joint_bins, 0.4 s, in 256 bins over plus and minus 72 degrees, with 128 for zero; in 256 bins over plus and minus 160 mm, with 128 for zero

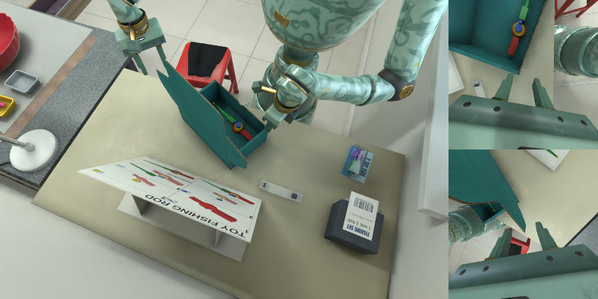R joints 56 13 -42 76 99 -135 16, 529 -116 1024, 0 12 -99, 96 -27 -4, 51. L joints 5 23 -21 118 77 -132 0, 333 195 897, 4 -13 -99, -98 -19 -2, 40. Torso joints 438. Base. Camera 670 422 1581, -22 -34 -92, -78 62 -4

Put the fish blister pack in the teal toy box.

128 128 128 128 128 128 128 118 97 135 154 138 111 157 127 124 128 128 128 128
